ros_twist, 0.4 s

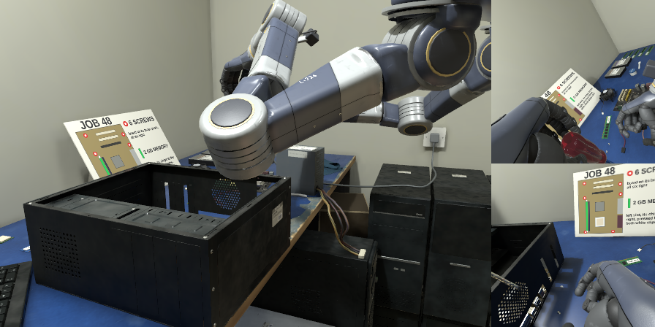R 589 88 154, -29 65 -70, 93 36 -5, 23, tips 17 20 107, 17 72 108, 6 44 74, -10 40 66, -21 39 60. L 508 180 340, 33 -13 -94, -93 15 -35, 23, tips 15 -30 124, 22 -69 125, 4 -67 126, -13 -62 121, -28 -65 109. Base. Camera -177 801 411, 72 -65 -24, -67 -74 -2

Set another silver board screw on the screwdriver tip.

right_twist: {linear: {x: 0.024, y: 0.105, z: -0.174}, angular: {x: -0.49, y: -0.16, z: -0.59}}
right_gripper: {position: 0.009}
right_thumb: {thumb_x: 0.001, thumb_y: 0.011, thumb_z: 0.000}
right_index: {index_x: 0.003, index_y: -0.011, index_z: 0.001}
right_middle: {middle_x: 0.000, middle_y: 0.000, middle_z: 0.000}
right_ring: {ring_x: 0.000, ring_y: 0.000, ring_z: 0.000}
right_little: {little_x: 0.000, little_y: 0.000, little_z: 0.000}
left_twist: {linear: {x: 0.001, y: 0.174, z: 0.039}, angular: {x: 0.16, y: 0.12, z: 0.46}}
left_gripper: {position: 0.009}
left_thumb: {thumb_x: 0.000, thumb_y: 0.000, thumb_z: 0.000}
left_index: {index_x: 0.000, index_y: 0.000, index_z: 0.000}
left_middle: {middle_x: 0.000, middle_y: 0.000, middle_z: 0.000}
left_ring: {ring_x: 0.000, ring_y: 0.000, ring_z: 0.000}
left_little: {little_x: 0.000, little_y: 0.000, little_z: 0.000}
cmd_vel: {linear: {x: 0.000, y: 0.000}, angular: {z: 0.000}}
